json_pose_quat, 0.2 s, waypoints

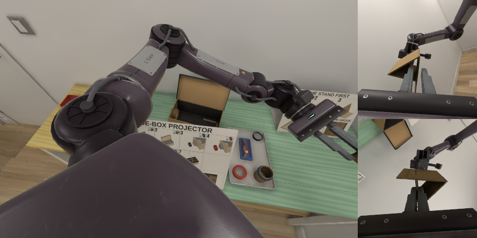R 526 -141 1178, 14 99 1, -74 10 67, 2. L 503 -58 1170, -13 -99 -1, -78 11 -62, 16. Base. Head 54 54. Camera 100 57 1498, 34 48 -81, 81 -59 0
{"right": {"position": [0.526, -0.141, 1.178], "rotation": [0.336, -0.242, 0.660, 0.627], "gripper": 0.002}, "left": {"position": [0.503, -0.058, 1.170], "rotation": [0.350, 0.267, -0.657, 0.612], "gripper": 0.016}, "base": [0.000, 0.000, 0.000], "head": [0.944, 0.942]}

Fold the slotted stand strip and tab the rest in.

{"right": {"position": [0.526, -0.140, 1.179], "gripper": 0.000}, "left": {"position": [0.509, -0.039, 1.165], "rotation": [0.400, 0.322, -0.633, 0.580], "gripper": 0.000}, "head": [0.942, 0.941]}
